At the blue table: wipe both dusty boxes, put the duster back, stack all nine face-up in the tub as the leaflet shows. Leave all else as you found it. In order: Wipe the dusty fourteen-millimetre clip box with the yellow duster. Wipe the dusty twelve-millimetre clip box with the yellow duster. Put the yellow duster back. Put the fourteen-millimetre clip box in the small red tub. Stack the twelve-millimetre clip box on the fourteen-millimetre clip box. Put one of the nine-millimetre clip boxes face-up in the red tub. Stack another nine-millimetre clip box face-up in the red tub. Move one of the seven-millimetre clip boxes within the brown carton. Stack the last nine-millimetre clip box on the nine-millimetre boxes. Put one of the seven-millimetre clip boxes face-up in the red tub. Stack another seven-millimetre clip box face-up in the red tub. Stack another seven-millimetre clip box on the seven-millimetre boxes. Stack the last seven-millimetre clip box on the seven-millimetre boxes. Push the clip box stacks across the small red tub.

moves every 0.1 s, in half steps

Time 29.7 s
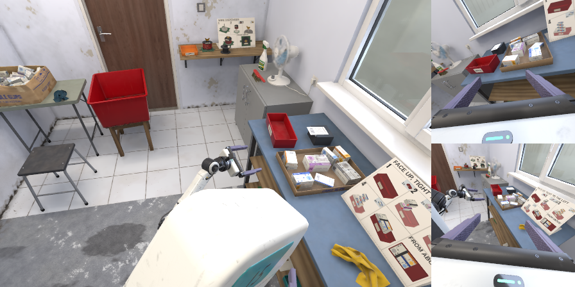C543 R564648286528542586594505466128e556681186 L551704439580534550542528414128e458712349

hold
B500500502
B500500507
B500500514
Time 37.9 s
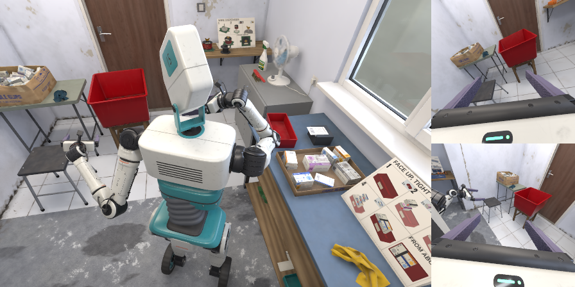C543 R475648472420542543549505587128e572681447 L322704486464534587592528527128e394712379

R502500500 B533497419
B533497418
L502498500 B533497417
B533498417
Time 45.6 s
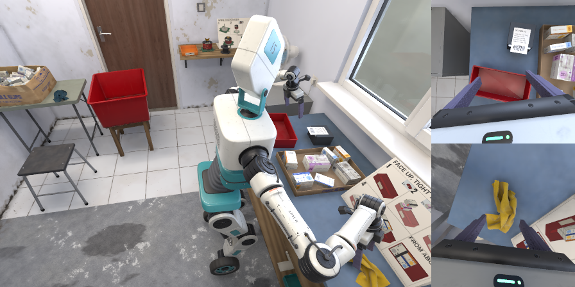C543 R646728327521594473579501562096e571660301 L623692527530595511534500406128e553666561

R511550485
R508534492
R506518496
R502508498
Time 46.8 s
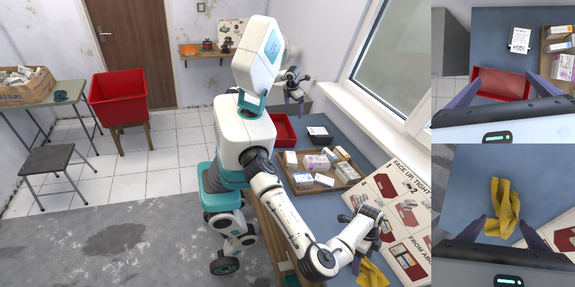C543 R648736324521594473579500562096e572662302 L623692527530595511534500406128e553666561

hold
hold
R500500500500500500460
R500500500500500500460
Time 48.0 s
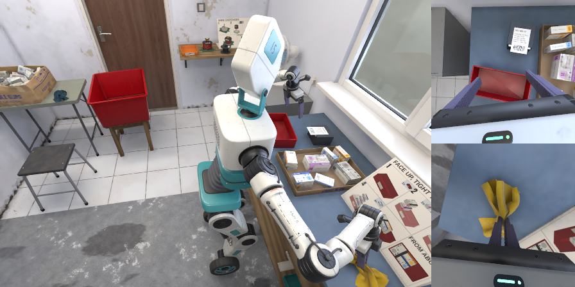C543 R648736324521594473579500562006e572662302 L623692527530595511534500406128e553666561

hold
hold
hold
hold
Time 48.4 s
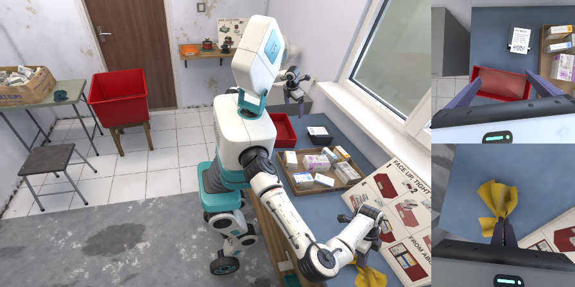C543 R648736324521594473579500562003e572662302 L623692527530595511534500406128e553666561

hold
hold
R500486506500498500500
R501468512500496500500
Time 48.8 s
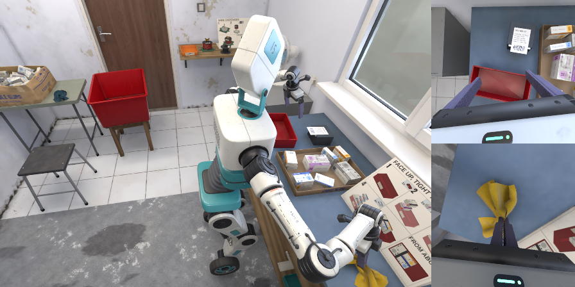C543 R648735325521594473578500562003e572662302 L623692527530595511534500406128e553666561

R499442520500494500500
R497422528500492500500
R496412536500490500500
R496414542500488500500
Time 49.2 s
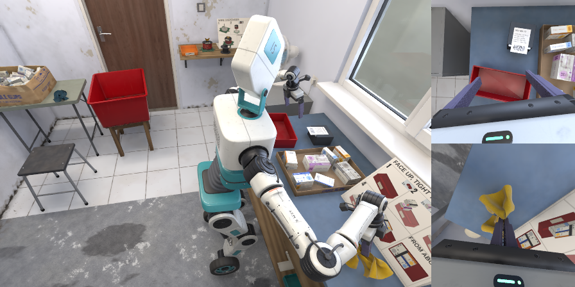C543 R647719331523594475574500567003e573660302 L623692527530595511534500406128e553666561

R497434556500484500500
R496460574500480500500
R492482590500476500500
R493494600500472500500
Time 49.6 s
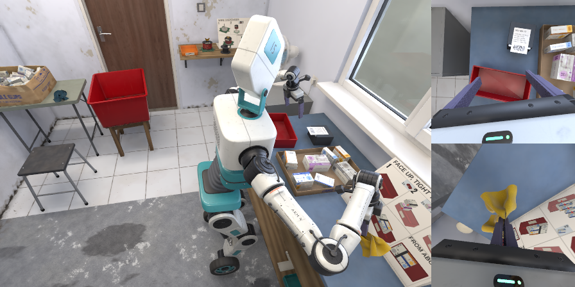C543 R646708347527594478564500577003e580661306 L623692527530595511534500406128e554666561

R491500605500470500500e550510534
R491502607500470500500
R491500605502470500500
R491500605502470500500
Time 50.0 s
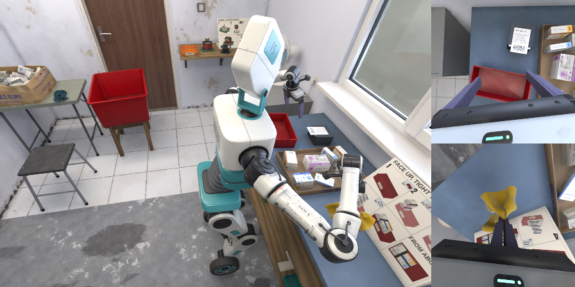C543 R644708370532594485544500590003e592663315 L623692527530595511534500406128e554666561

R491500605500470498500e553494552
R491502607500470498500e551490554
R491502607502470500500e549490562
R491504605502470500500e545488562
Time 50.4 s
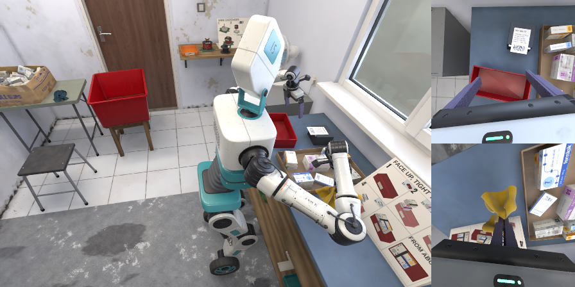C543 R642709394535593492523500597003e604662328 L623691527530595511534500406128e554666561

R491504605500470500500e543490566
R491504605500470500500
R489506605502470498500
R489506605502470498500
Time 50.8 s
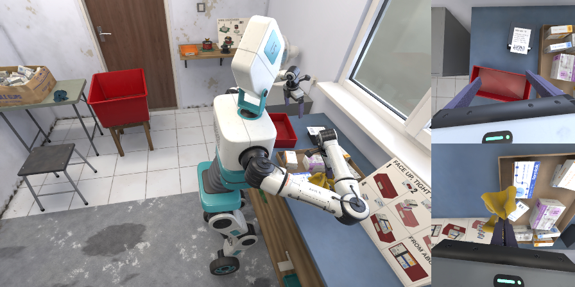C543 R640710417536593500500500600003e612661344 L623692527530595511534500406128e554666561

R489506605500470498500
R491504605500470500500
R491504603502472500500
R491504595502474498500
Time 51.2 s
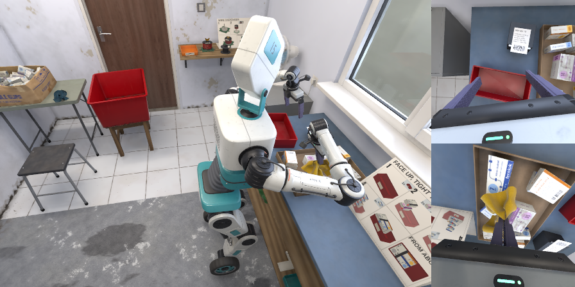C543 R638711441536593507478501598003e617661362 L623692527530595511534500406128e554666561

R491504570502480498500
R494502542502486500500
R499500520
hold
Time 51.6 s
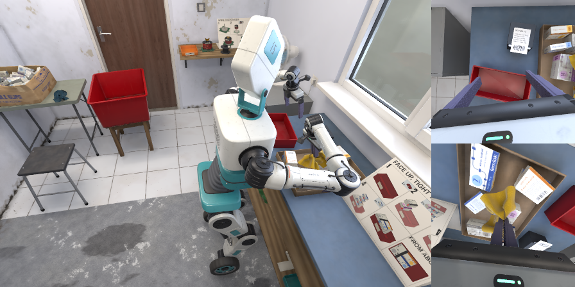C543 R637712452535593512468500595003e618661370 L623692527530595511534500406128e554666561

hold
hold
hold
hold
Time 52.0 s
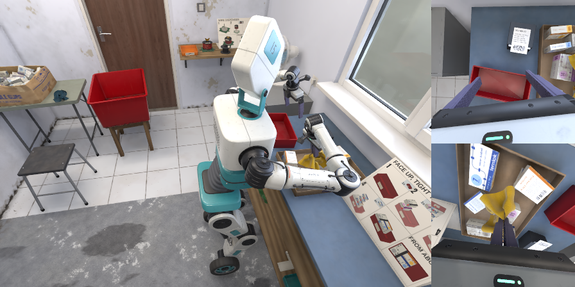C543 R637712452535593512468500595003e618661370 L623692527530595511534500406128e554666561

R500512500
R500528500
R500544500
R502552500
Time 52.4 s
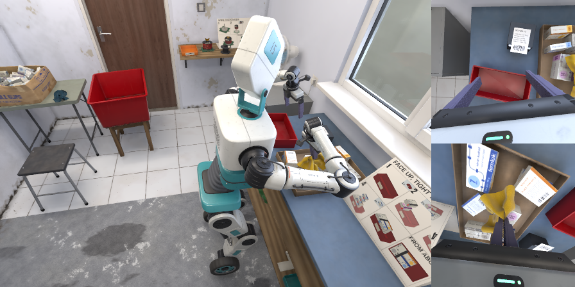C543 R637717452535593512468500595003e618664369 L623692527530595511534500406128e554666561

R506544500e494530498
R516530499
R536516500
R552510501
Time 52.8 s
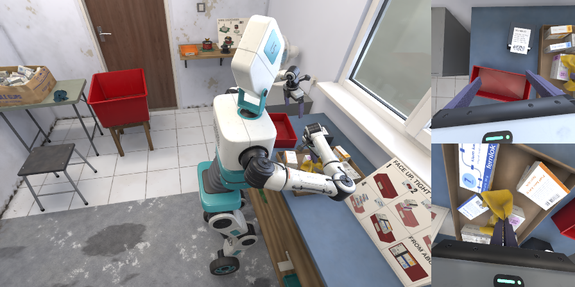C543 R640724452535593512468500595003e617668369 L623691527530595511534500406128e554666561

R564506503
R568506503
R566506505
R561506509
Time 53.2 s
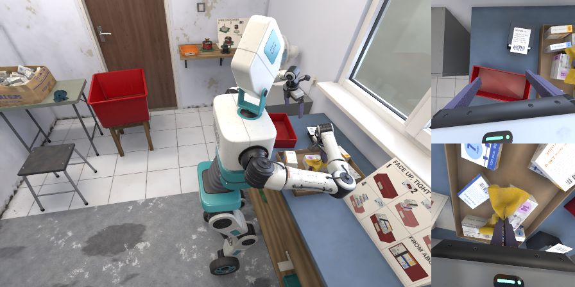C543 R655724453535593512468500595003e617666371 L623692527530595511534500406128e553666561

R539506518500500498500
R513506527
R479506523
R453506514
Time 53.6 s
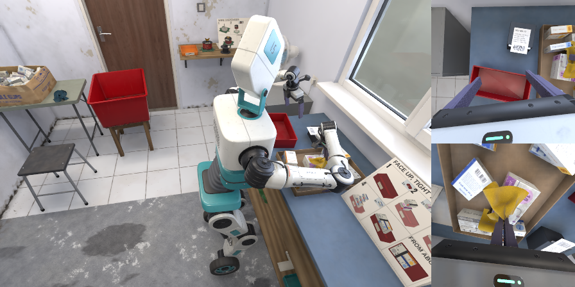C543 R659724457536593512468500595003e617665376 L623692527530595511534500406128e554666561

R436506505
R430506499
R430508497
R436508501e496516506
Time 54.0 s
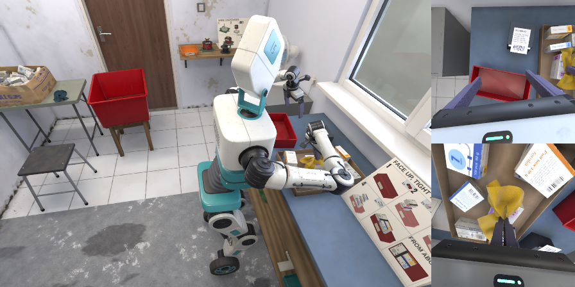C543 R644724458537592513468500595003e617666374 L623691527530595511534500406128e554666561

R455506512e497512516
R479506523
R515508523
R545506516
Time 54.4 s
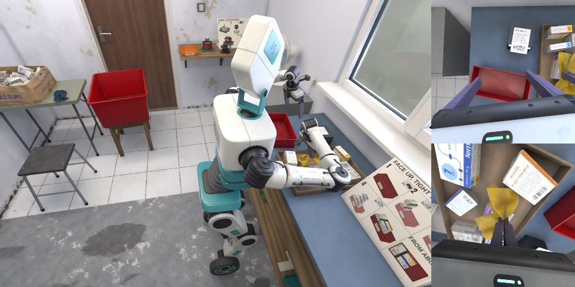C543 R640724462536593512468500595003e617667379 L623691527530595511534500406128e553666561

R563506509
R568506505
R568506503
R564506501
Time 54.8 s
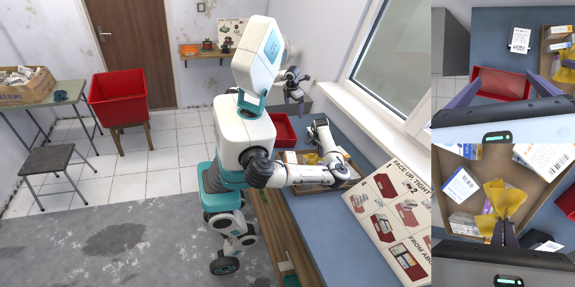C543 R654724463535593512468500595003e617665381 L623691527530595511534500406128e553666561

R546506500
R530504501
R516492499
R506476500
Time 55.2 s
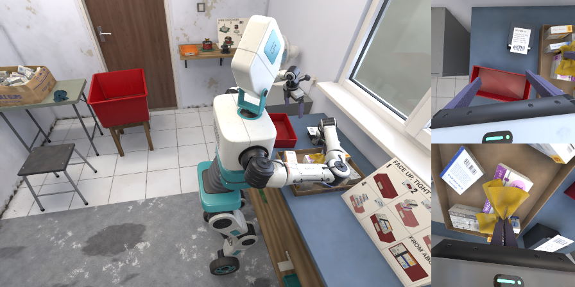C543 R661723463535593512468500595003e617664383 L623692527530595511534500406128e554666561

R506452498500500498500
R510438492500504496500
R525450479502512490500e503484486
R540470468503518484500
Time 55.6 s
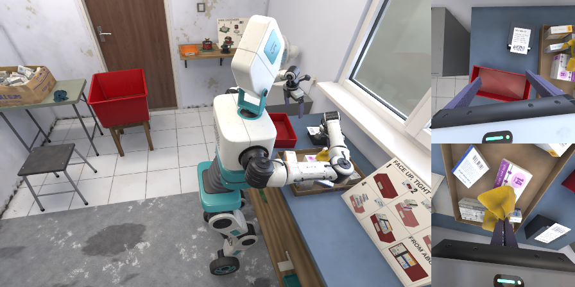C543 R664712461540591511472501596003e618659382 L623692527530595511534500406128e554666561

R548486460505522480500
R550494458505522478500
R539498468503516484500
R525500481502512490500
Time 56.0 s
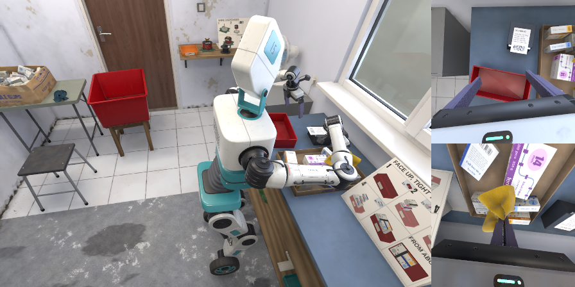C543 R674710453554584507487500599003e618659376 L623691527530595511534500406128e554666561

R512500491
R504500496500502498500
hold
hold
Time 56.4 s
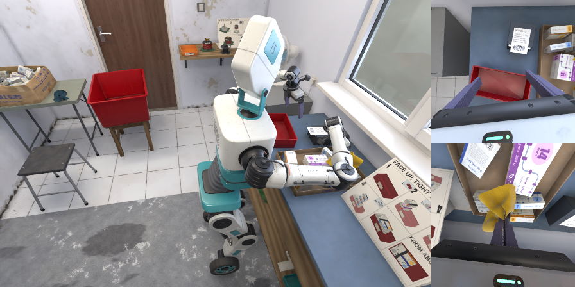C543 R676710451556583506490500599003e618660375 L623692527530595511534500406128e554666561

hold
hold
hold
R500512500
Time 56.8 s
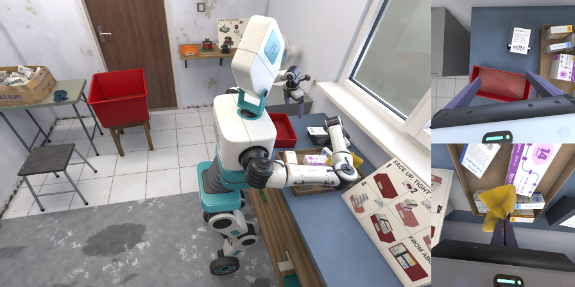C543 R676710451556583506490500599003e618660375 L623692527530595511534500406128e554666561

R500528500
R500550502
R500562500
R500558496
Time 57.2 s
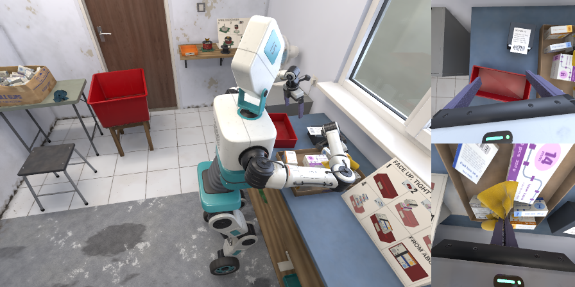C543 R676720452556583506490500599003e617664376 L623692527530595511534500406128e554666561

R502542490
R507526474
R512512457
R513508443
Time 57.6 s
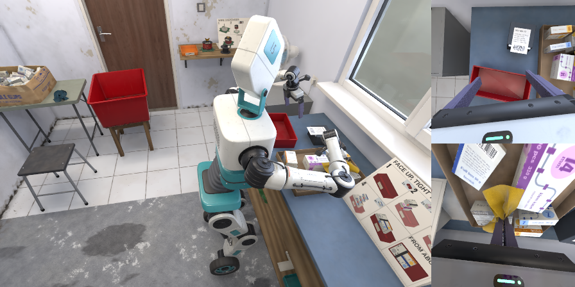C543 R677726446556582506489500599003e617667371 L623691527530595511534500406128e554666561

R517506433
R519506429e491508440
R521506435e492504450
R526506455e495502472
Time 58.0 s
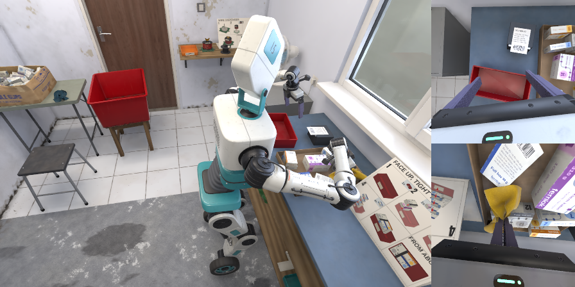C543 R681726432556583506489499599003e616667358 L623691527530595511534500406128e553666561

R531506478e500498496
R523506513e505500526
R510506542
R495506560
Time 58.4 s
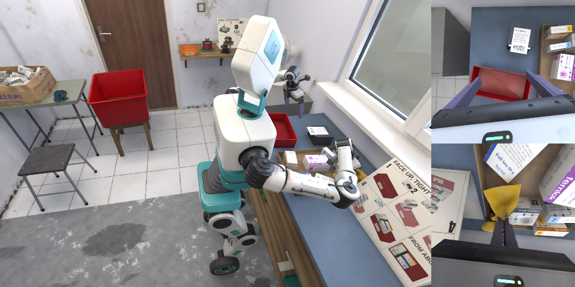C543 R686726434556583506490500599003e616667362 L623691527530595511534500406128e554666561

R485506569
R483506571
R485506567
R498506550
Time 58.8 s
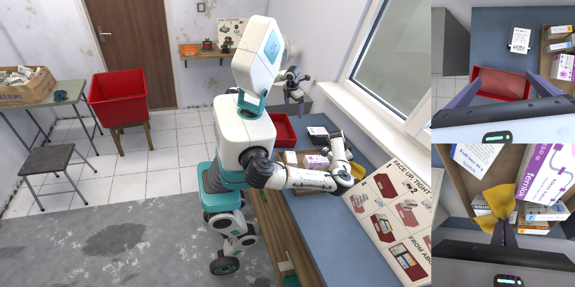C543 R683726448556583505490500599003e617667375 L623691527530595511534500406128e554666561

R515506529
R524506495
R526506463
R525506441
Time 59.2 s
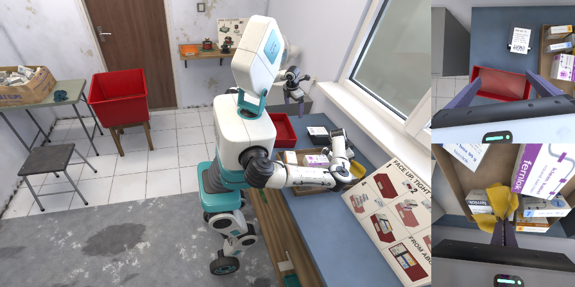C543 R688726448556583506489500599003e617666376 L623692527530595511534500406128e554666561

R521506431
R517506431
R515506437
R512506451
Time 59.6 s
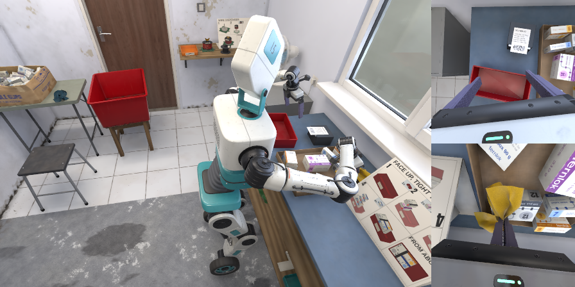C543 R692726434556582506489500599003e617666365 L623691527530595511534500406128e554666561

R507504470
R502496492
R498480510
R495454530
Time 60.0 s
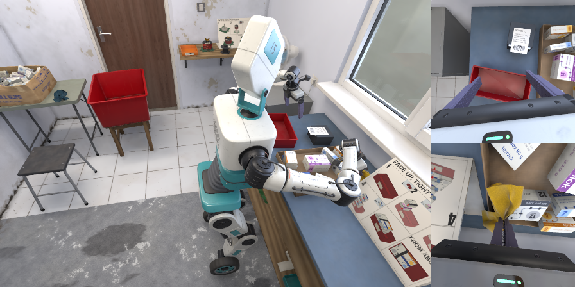C543 R692724431556583506490500599003e617665363 L623692527530595511534500406128e554666561

R490436543
R474436539500502500500
R455448524500504500500e502484508
R430464505500506502500
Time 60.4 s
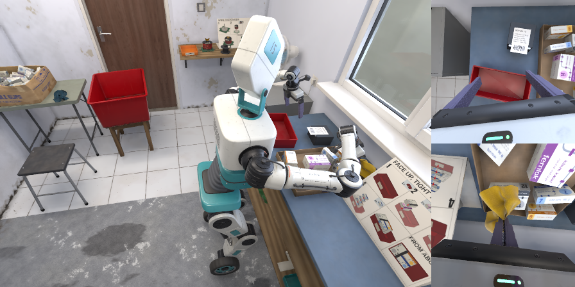C543 R686711439556583505491500600003e618659367 L623692527530595511534500406128e554666561

R411480486500508504500
R405488473500510504500
R408492460500512504500
R417496442502518506500
